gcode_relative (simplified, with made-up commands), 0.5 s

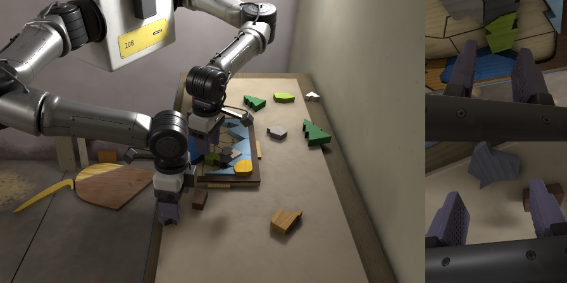R 523 -366 73, 1 0 -100, -43 90 -1, 66. L 463 -173 77, 1 -1 -100, 16 -99 1, 39. Base. Camera 915 -758 653, -47 64 -61, 80 60 0

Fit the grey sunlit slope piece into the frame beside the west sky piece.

T2 G91 G1 X40.5 Y95.1 Z4.3 A0.3 B0.1 C25.3 S59.8
